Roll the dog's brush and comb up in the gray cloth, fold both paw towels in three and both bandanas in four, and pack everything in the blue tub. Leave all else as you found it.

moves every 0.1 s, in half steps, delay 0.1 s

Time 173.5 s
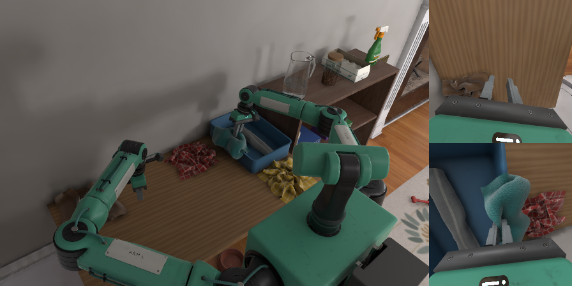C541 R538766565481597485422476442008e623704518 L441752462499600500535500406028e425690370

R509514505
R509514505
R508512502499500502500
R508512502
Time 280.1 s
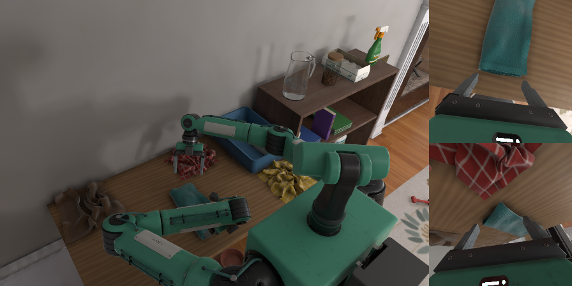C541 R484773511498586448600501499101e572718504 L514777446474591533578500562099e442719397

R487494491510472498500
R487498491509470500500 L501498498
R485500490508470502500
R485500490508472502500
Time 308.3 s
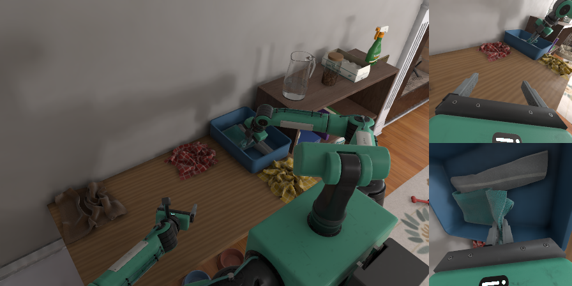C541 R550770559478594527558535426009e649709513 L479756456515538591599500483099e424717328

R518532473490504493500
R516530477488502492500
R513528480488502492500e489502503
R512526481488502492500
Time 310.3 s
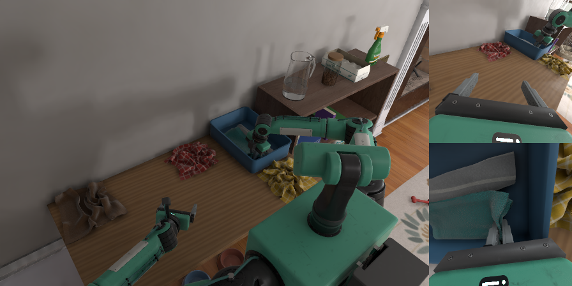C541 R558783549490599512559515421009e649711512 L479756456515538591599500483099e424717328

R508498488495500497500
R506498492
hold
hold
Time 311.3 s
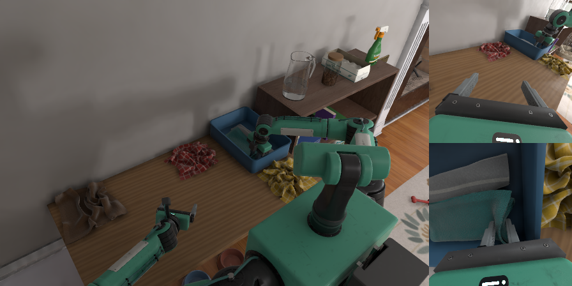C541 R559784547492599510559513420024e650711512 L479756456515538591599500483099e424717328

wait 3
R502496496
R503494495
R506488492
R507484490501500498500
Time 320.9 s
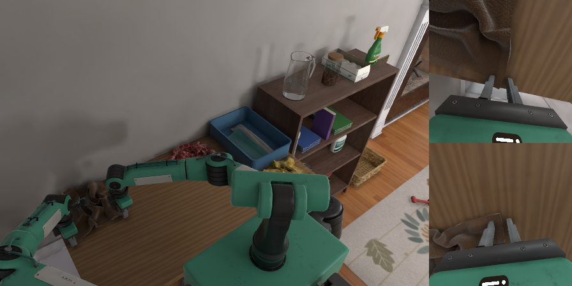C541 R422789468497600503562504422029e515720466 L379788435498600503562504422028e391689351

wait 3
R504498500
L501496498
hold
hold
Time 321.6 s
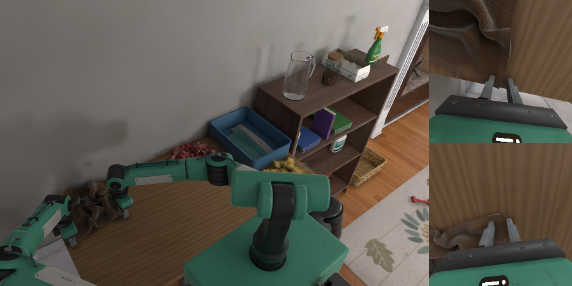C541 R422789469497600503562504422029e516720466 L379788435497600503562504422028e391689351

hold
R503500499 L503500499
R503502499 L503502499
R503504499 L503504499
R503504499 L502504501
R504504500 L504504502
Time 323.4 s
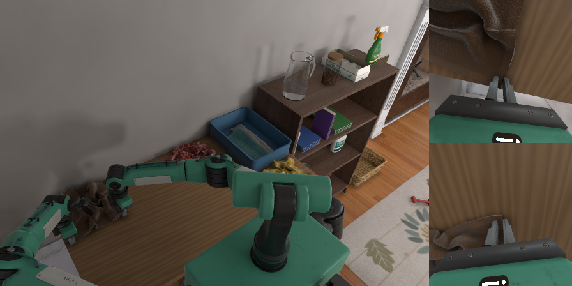C541 R421790470497600503562505422012e514721465 L378789436497600504562505422012e391691352

R500504504 L500504504
R500504504500500500497 L501506503500500500497
R500504504 L500504504
R501504503
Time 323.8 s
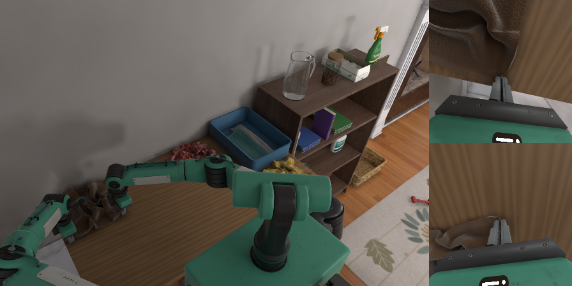C541 R420790471497600504562505422004e514720464 L377789437497600504562505422003e391691352

R501504503 L501504503
hold
hold
R502504501500502500490
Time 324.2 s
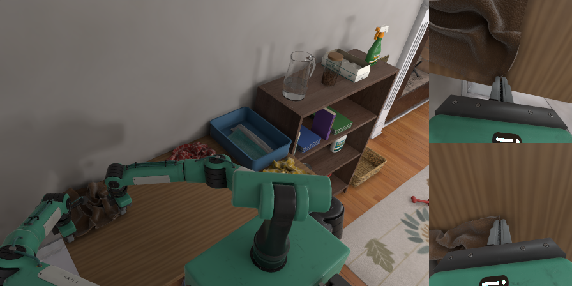C541 R420790471497600504562505422004e513720464 L377789437497600504562505422003e391692353

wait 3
R502502501
hold
R502504501
hold
hold
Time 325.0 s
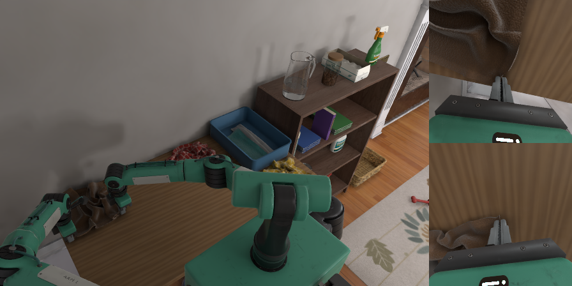C541 R420790471497600504562505421003e513720464 L377789437497600504562505422003e391692353

hold
hold
hold
hold
hold
hold
L502506501
L502504501
hold
R503506499
hold
R503504499
hold
hold
L503506499
hold
L503504499
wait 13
L503506499
hold
L503504499
hold
hold
hold
hold
L503506499
hold
L503504499
hold
hold
hold
hold
hold
R506492501 L503494499
R507478504502498501500 L504480500501500503500
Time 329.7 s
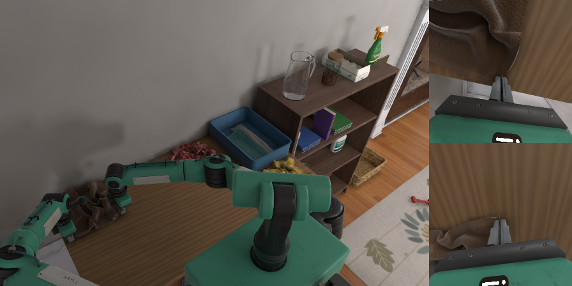C541 R420790471497600504562505421003e513720464 L377789437497600504562505422003e391692353

R512458506504498502500 L506460501503500504500
R517442506504500505500 L507442499504502505500
R521434511506500505500 L507436499506502505500e498464486
R523438512505500503500 L508438502506500505500
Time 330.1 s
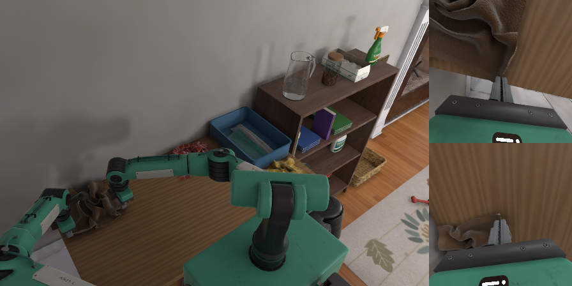C541 R422781473495600506562508422003e517717469 L377780438495600506561508422003e391687350

R522440514505500503500 L509442505504500505500
R525444517506500505500 L509444505505500503500
R528444519506500505500e528468528 L511444505507500504500
R530444520506500505500 L512442504506500505500
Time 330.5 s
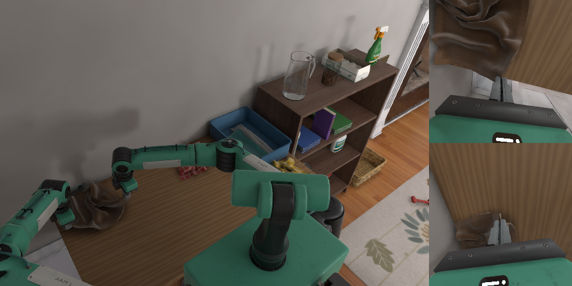C541 R426769476492599511562514423003e523711475 L379768439492599511561513422003e390680346

R532444521506500505500 L515444506506500505500e505470496
R534446522506500505500 L514446507506500505500
R535446525506500505500 L513446509506500505500
R535446525505500503500 L513446509506500505500
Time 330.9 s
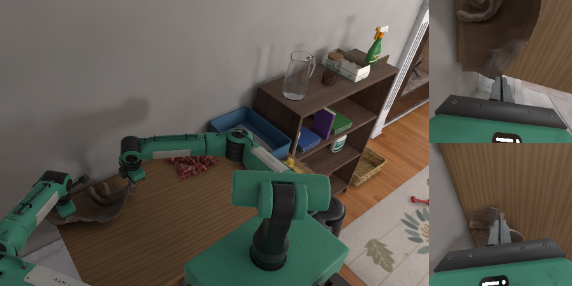C541 R433757481488598515561520423003e531705481 L381757440488598515560519423003e391674343

R533448524505500503500 L515446510504500505500
R533446524506500505500 L517446511505500503500
R533446524506500505500 L517446511507500504500e507476504
R533444524505500503500 L517444511506500505500e511470505
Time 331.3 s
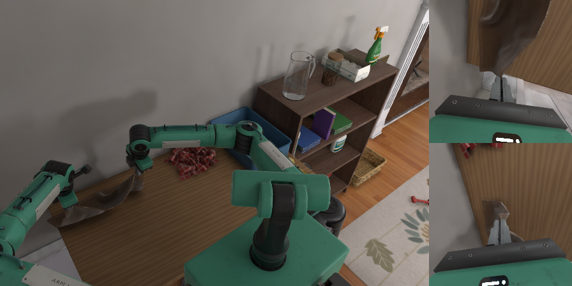C541 R439746486484597519560525424003e538700486 L384746442485597519560524424003e392669342

R533444524505500503500 L520442513504500505500
R535444525504500505500 L521444515505500503500
R534444526504500505500 L521446515505500503500
R535448525505500503500 L523448516504500505500
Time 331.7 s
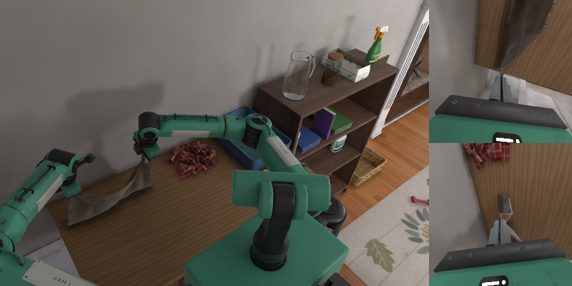C541 R445734492482596523559529425003e546695489 L387734446482596523559529425003e394663341

R536454525505500503500e533478510 L525452517504500505500
R539458529504500505500e539480511 L527458518504500505500
R543466531503500504500e537484510 L530466520
R543474531504500502500 L533472524504500502500
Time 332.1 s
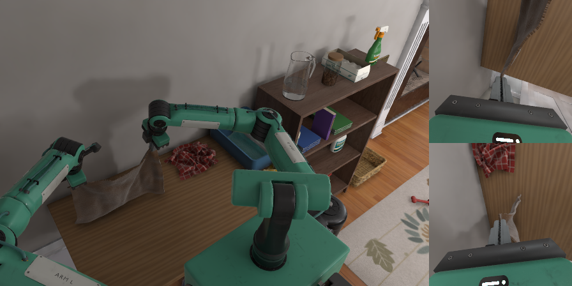C541 R453725498479594526559533426003e554690492 L392725449479594526558533426003e396658343

R534482526 L527480518
R525490517 L517488511
R512494506 L507496504
L503498499e505496512
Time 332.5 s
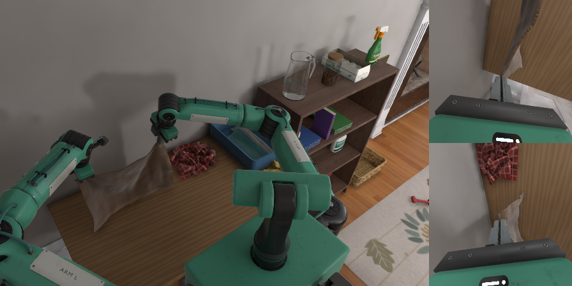C541 R459722503479594527559534426003e561688494 L397722453479594527558534426003e398657346

hold
hold
hold
hold
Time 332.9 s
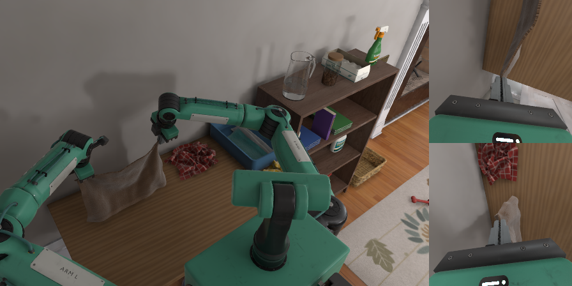C541 R459722503479594527559534426003e561688494 L397722453479594527558534426003e398656347

hold
hold
hold
hold
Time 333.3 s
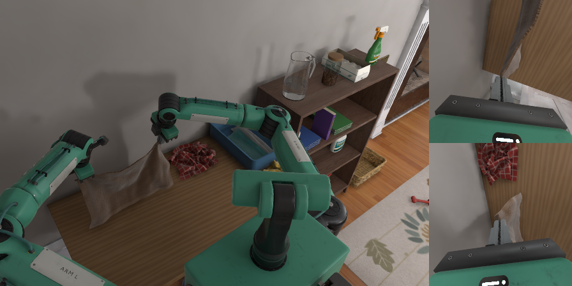C541 R459722503479594527559534426003e561688494 L397722453479594527558534426003e398656347

hold
hold
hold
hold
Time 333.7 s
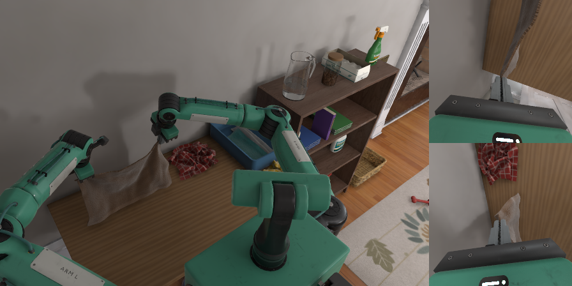C541 R459722503479594527559534426003e561688494 L397722453479594527558534426003e398656347

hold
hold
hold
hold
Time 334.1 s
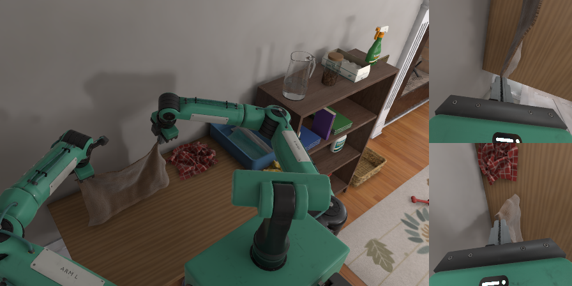C541 R459722503479594527559534426003e561688494 L397722453479594527558534426003e398656347

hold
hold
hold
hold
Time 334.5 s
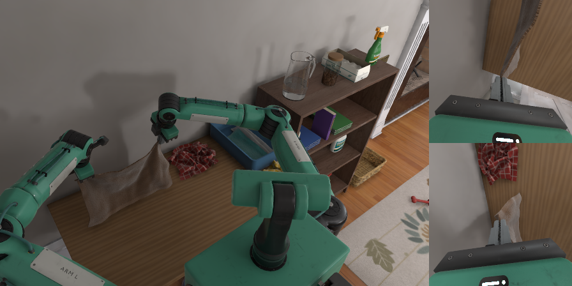C541 R459722503479594527559534426003e561688494 L397722453479594527558534426003e398656347

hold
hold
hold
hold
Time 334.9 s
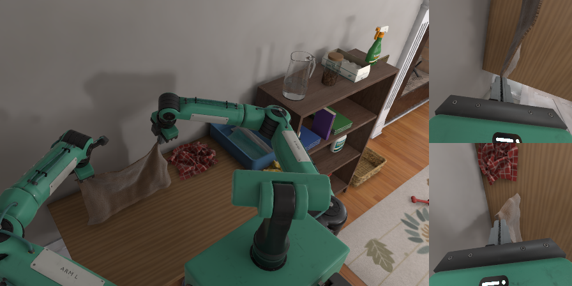C541 R459722503479594527559534426003e561688494 L397722453479594527558534426003e398656347

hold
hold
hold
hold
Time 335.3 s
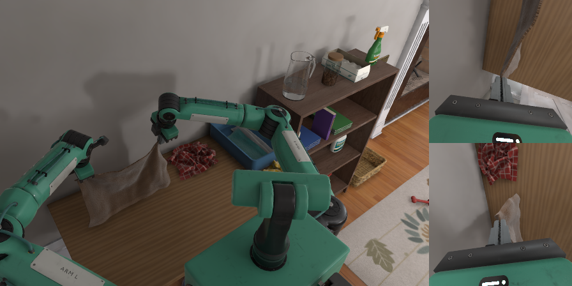C541 R459722503479594527559534426003e561688494 L397722453479594527558534426003e398656347

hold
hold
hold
R500502504 L495502502
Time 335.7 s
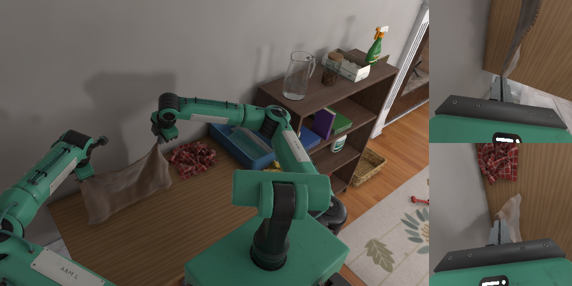C541 R459722503479594527559534426003e561688494 L397722453479594527558534426003e398656347

R498506513 L488506505
R496514516 L484512510
R496520516 L483516507
R499522511501500503500 L490522502
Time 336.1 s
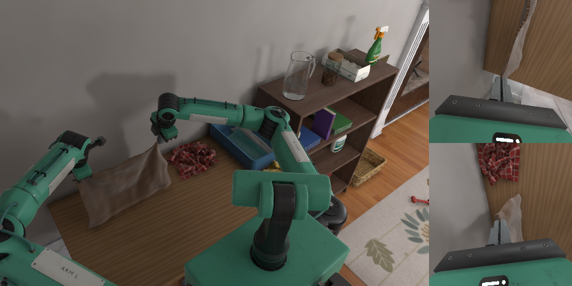C541 R458724505479594527559534426003e561689494 L394724455479594527558534426003e398657348

R504522500503500504500 L498524495503500504500
R514524487504500505500 L510526485504500505500
R522528475506500505500 L518526473507500504500
R528530467506500505500 L525530464507500504500e493500478
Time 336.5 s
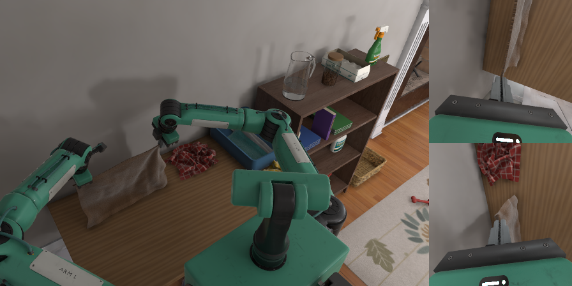C541 R459730505477593528558536427003e563693495 L394730454477593529558537427003e397659347

R528532463504500505500 L529532461504500505500e494500481
R530536464504500502500 L528532463503500504500e493506483
R527538465504500502500 L527536465504500502500e491512486
R526540466 L527540465
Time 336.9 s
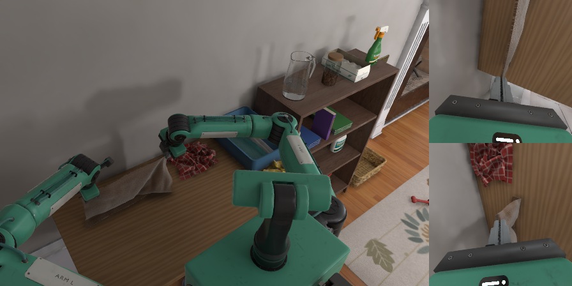C541 R465738498475591532557541428003e569697496 L399737446475591532556541428003e395660342

R527540465 L528542463
R530542464502500501500 L529544461
R530544464 L529542461502500501500
R529546461 L529544461
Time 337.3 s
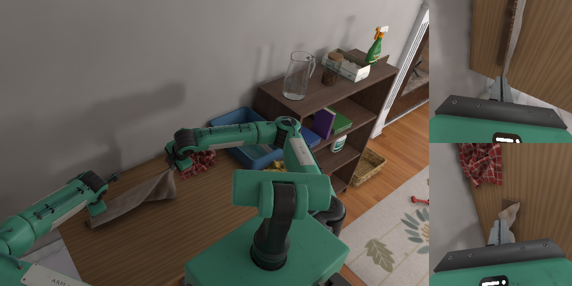C541 R471747491474591533556542429003e574701496 L405746439474591533556542429003e393662338

R529544461502500501500e518520500 L529544461e487540491
R530544464e519518498 L529546461501500503500e487542491
R528544463 L528544463e489536495
R530544464500500500500 L528542463e491526495
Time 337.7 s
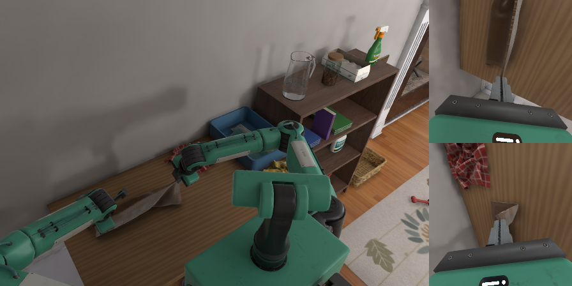C541 R477757483473590534556543429003e578706496 L411756431473590534556543429003e390669335

R530542464501500503500 L528542463e493524496
R530542464 L529542461e493526496
R528542463 L531542462
R528542463 L530542464e488546492
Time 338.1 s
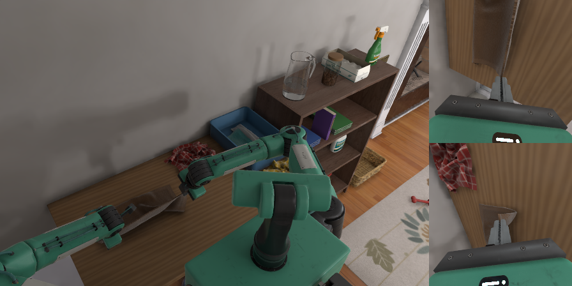C541 R482765477472590534556544429003e582711496 L416764424473590534556543429003e389674333

R528544463 L528542463e489554490
R528542463 L526540462
R527538465 L527538465
R528536467 L526536466
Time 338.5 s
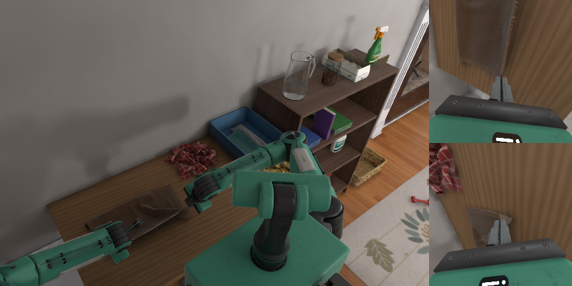C541 R489775468472590534556544429003e584717495 L423774416473590534556543429003e387683332

R525532468 L525532468
R522528471 L523528469
R521526473 L520524470
R520522474 L520522474
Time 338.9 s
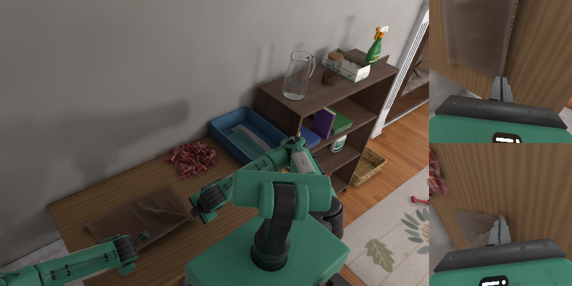C541 R494782462472590534556544429003e586722493 L428781410473590534556543429003e386689331

R518518478 L518518478
R513512484 L514514482e497530489
R510508489 L508506488e496528487
L505502496
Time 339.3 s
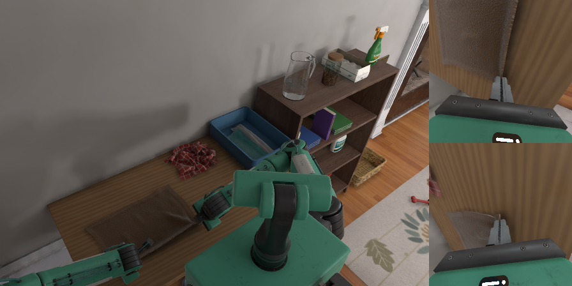C541 R497786458472590534556544429003e587725492 L431785406473590534556543429003e386694330

L501500498502500501500
hold
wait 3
R501498498
R499498497
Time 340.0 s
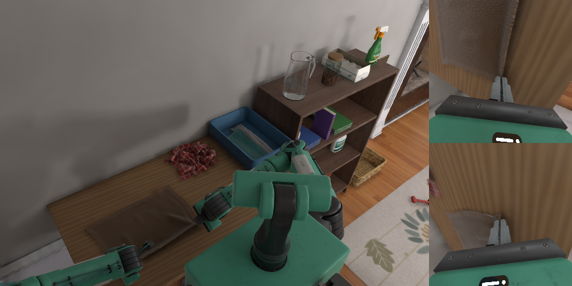C541 R497786458472590534556544429003e587725492 L431786405473590534556544429003e386696329

hold
hold
hold
R502498501500500500512 L501498498500500500512
hold
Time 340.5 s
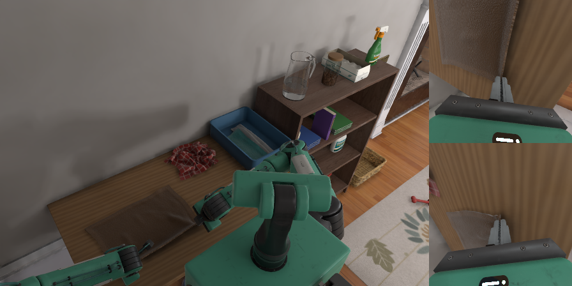C541 R497786457472590534556544429003e586725492 L431786405473590534556544429003e386696329

R501498498
hold
hold
hold
R506498492 L507496490
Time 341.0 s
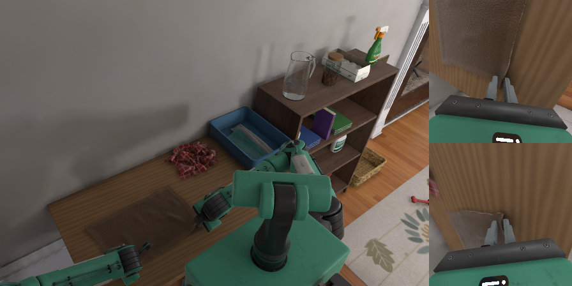C541 R497786457473590534556544429015e586725492 L431785405473590534556544429015e386696328

R514494485498500499500 L513494484498500499500
R519486481497500496500 L517486480496500498500
R520478479497502496505 L521478481496502495505
R513470484491506495500e495480506 L516466490491506495500
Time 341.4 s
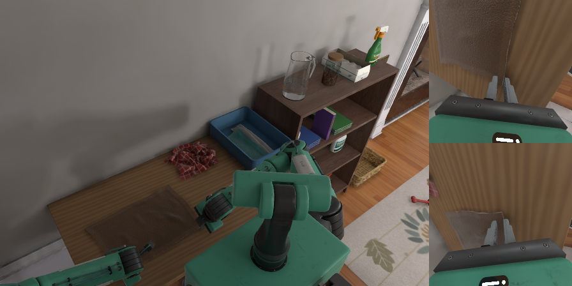C541 R499785455474591533556542429015e587725492 L433784403473591533556542429015e386696328

R507462495483514494509 L510456503485512494508
R503456504480520492500 L508448520479520494500
R501456507478522491500 L506448532477524493500
R501468507480526494500 L507460544480526494500
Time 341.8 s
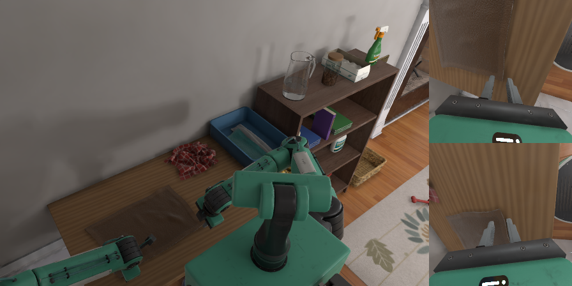C541 R501779453479594527552534422029e586721494 L435777402479594527553534422028e386688329

R501482507484530496500 L508478549484530496500
R502494505487534498500 L508488558487534498500
R500496504489536499500 L506490566491536500500e516482560
R502496505491536500500 L509494574491536500500e521486569
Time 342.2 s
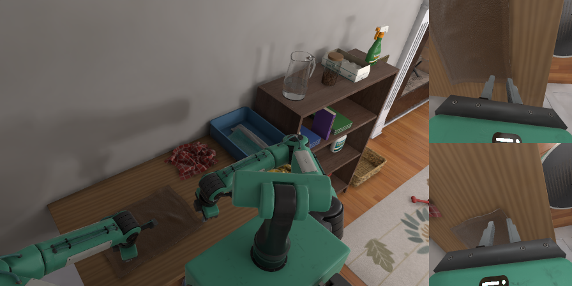C541 R500773455488598517533520408029e586720494 L437770414488598517533520408028e388681339

R500494504491536500500 L511494580491534500500e523494573
R503496504489534499500 L514494586492534498500e528502577
R501498503489534499500 L515494589492536498500e533504580
R500498504491536500500 L515496589491536500500
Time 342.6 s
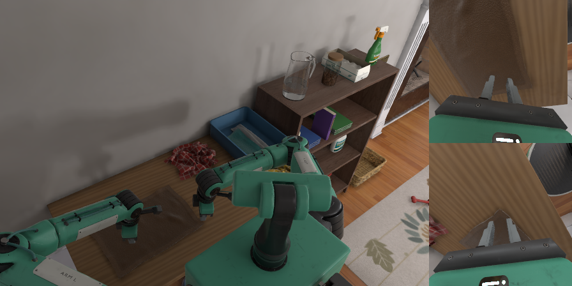C541 R500773456493599512508513401029e585721493 L438769431493599512508513401028e393679354

R501498503491536500500 L518496588491536500500
R501496503491534500500 L521496585491536500500
R501498503489534499500 L525498583491534500500
R498500504491536500500 L529498583494534499500
